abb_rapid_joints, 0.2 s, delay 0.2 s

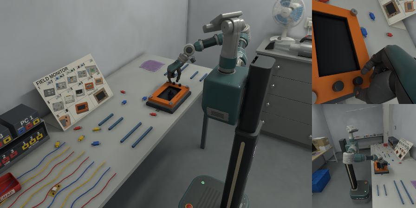R joints -30 105 17 116 114 -38 -29, 451 -266 881, 0 0 -100, 65 76 -1, 15, tips 15 26 124, 15 68 125, 6 44 75, -10 40 66, -21 39 60. Torso joints 604. Base. Camera -233 1048 1715, 44 -70 -57, -85 -52 -2
MoveAbsJ [-29.9,105.2,16.5,116.2,113.7,-37.9,-29.3], vmax, fine, tool0;
g_MoveTo 15.0;
Set_thumb [15.0,25.7,124.4];
Set_index [15.4,67.7,125.4];
Set_middle [6.1,43.7,74.6];
Set_ring [-9.6,40.4,66.5];
Set_little [-21.1,39.0,59.5];
Set_torso [604.0];
Set_base [0.0,0.0,0.0];

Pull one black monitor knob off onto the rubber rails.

MoveAbsJ [-31.9,105.5,16.5,116.0,113.4,-35.9,-29.9], vmax, fine, tool0;
g_MoveTo 15.3;
Set_thumb [15.4,25.3,124.5];
Set_index [15.5,67.9,125.5];
Set_middle [6.5,43.6,74.5];
Set_ring [-9.7,40.7,66.5];
Set_little [-20.5,39.0,59.5];
Set_base [-0.1,0.0,0.0];
